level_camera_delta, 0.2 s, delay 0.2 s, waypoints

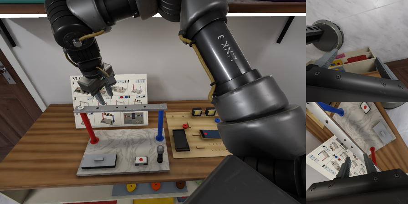R -178 314 426, 3 97 23, -46 22 -86, 38. L -510 390 -103, 0 100 0, -91 0 42, 110. Base. Head -38 38. Camera 625, 0 62 78, 100 0 0

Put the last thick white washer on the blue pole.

R502500500500500500500 L500500500 B500500460 E499500
